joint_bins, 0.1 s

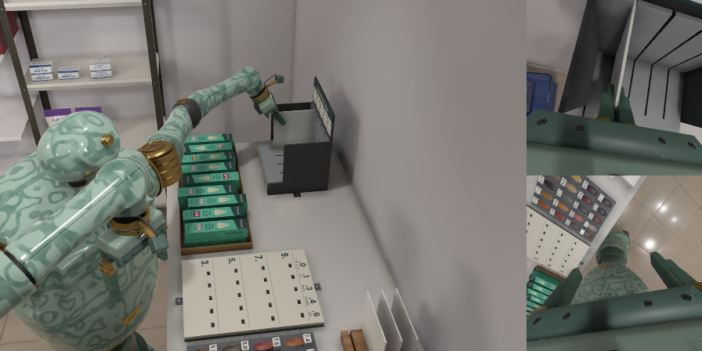R joints 139 30 -85 106 -94 129 -144, 334 -101 407, 0 0 -100, 0 -100 0, 110. L joints 111 123 -91 44 122 -77 -21, 43 885 142, 44 38 -81, 66 -75 0, 4. Torso joints 332. Base. Camera 891 -558 1140, -43 68 -60, 84 55 1

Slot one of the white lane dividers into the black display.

128 128 128 128 128 128 128 255 129 129 126 129 127 129 128 1 128 128 128 128
